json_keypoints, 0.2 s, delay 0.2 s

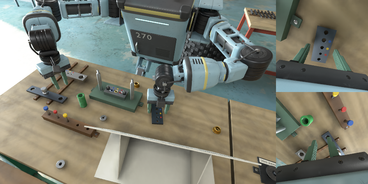R 557 -279 132, 0 0 -100, 92 -38 0, 30. L 456 148 29, 0 0 -100, -32 95 0, 68. Base. Camera 931 205 617, -67 -22 -71, -35 94 4
{"right": {"points": [556.2, -279.3, 251.9, 533.5, -269.9, 131.8, 579.5, -289.0, 132.0]}, "left": {"points": [457.0, 147.8, 149.5, 442.4, 189.4, 29.5, 470.6, 106.3, 29.4]}, "base": [0.0, 0.0, 0.000]}

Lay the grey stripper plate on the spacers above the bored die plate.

{"right": {"points": [556.5, -279.2, 251.7, 533.6, -269.9, 131.7, 579.6, -289.0, 131.8]}, "left": {"points": [456.1, 148.0, 133.7, 441.6, 189.7, 13.8, 469.5, 106.5, 13.6]}, "base": [0.2, -0.1, 0.000]}
